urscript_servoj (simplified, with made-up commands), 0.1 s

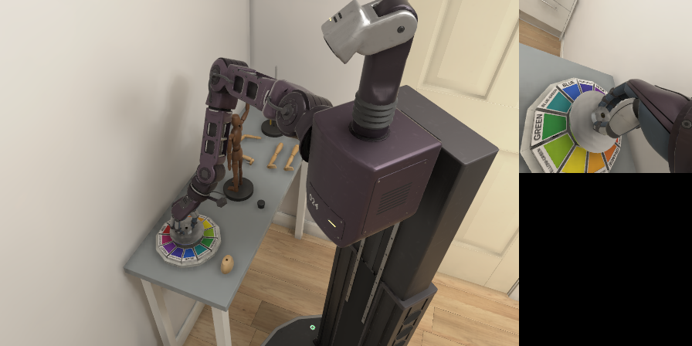R joints 31 83 -97 105 149 26 -64, 299 -387 63, 0 -4 -100, 100 5 0, 23, tips 12 22 104, 20 56 105, 5 57 105, -8 36 47, -18 35 43. Torso joints 823. Base. Camera 479 413 1042, -34 -64 -69, -89 46 0
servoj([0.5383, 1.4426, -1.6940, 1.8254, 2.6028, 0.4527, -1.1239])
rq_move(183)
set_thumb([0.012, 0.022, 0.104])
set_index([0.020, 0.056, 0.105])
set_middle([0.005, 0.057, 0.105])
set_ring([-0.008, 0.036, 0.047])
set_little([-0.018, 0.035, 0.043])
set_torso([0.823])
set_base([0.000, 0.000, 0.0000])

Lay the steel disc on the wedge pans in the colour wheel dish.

servoj([0.5270, 1.4238, -1.6915, 1.8005, 2.5801, 0.4514, -1.1004])
rq_move(230)
set_thumb([0.015, 0.045, 0.096])
set_index([0.018, 0.044, 0.101])
set_middle([0.004, 0.045, 0.100])
set_ring([-0.009, 0.036, 0.047])
